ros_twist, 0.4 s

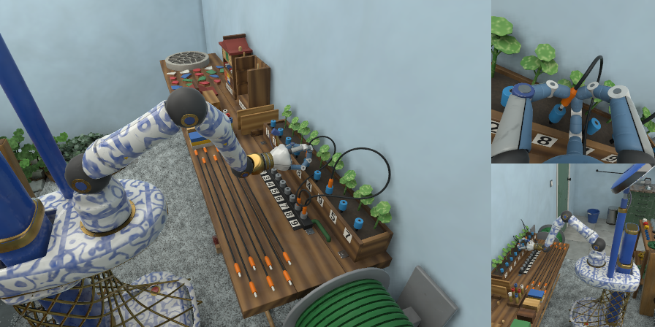R 744 4 153, 100 0 -1, 0 -100 0, 6, tips 0 -13 131, 8 8 132, -3 8 132. Base. Camera 278 -726 750, 24 76 -61, 95 -32 -3

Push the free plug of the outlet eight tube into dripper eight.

twist: {linear: {x: 0.004, y: -0.003, z: -0.017}, angular: {x: 0.01, y: -0.01, z: 0.00}}
gripper: {position: 0.021}
thumb: {thumb_x: 0.000, thumb_y: 0.000, thumb_z: 0.000}
index: {index_x: 0.000, index_y: 0.000, index_z: 0.000}
middle: {middle_x: 0.000, middle_y: 0.000, middle_z: 0.000}
cmd_vel: {linear: {x: 0.000, y: 0.000}, angular: {z: 0.000}}
